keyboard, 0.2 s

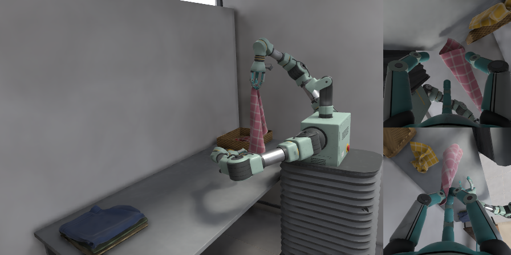R 371 187 1683, -16 99 5, -18 2 -98, 0, tips 0 -5 147, 8 5 149, 0 5 144. L 234 583 1512, 57 41 71, -78 1 62, 79, tips 0 48 147, 41 -24 146, -41 -24 146. Base. Camera 1492, -2 24 97, 100 8 0

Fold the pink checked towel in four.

R> a1 s1 e1 z56 L> d4 f1 w7 i1
